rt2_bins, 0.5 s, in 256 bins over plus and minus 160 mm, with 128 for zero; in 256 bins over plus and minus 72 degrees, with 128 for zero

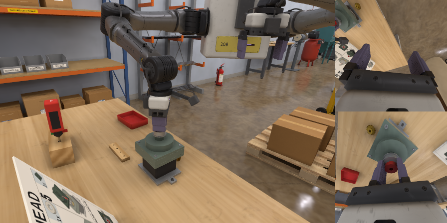R 525 -349 178, 0 0 -100, 100 -9 0, 29. L 490 -69 393, 0 0 -100, 0 100 0, 94. Base. Camera 1073 -327 467, -91 0 -41, -1 100 2

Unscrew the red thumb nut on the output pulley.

0 129 128 128 128 128 230 253 128 128 128 128 128 128 0 128 128 128
